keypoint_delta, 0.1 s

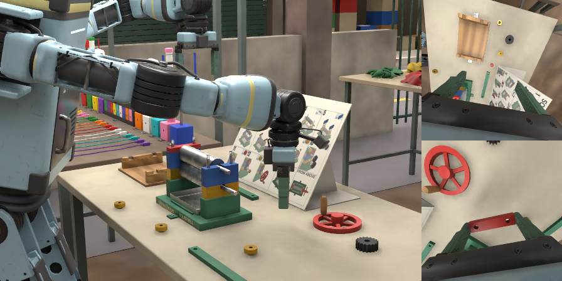R 158 444 1334, 0 100 0, -15 0 -99, 92. L -45 225 1881, -1 100 0, 87 1 49, 106. Base. Camera 544, 0 23 97, 100 2 0

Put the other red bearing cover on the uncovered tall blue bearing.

R480466517516500486486500513 L500500500 B500500500
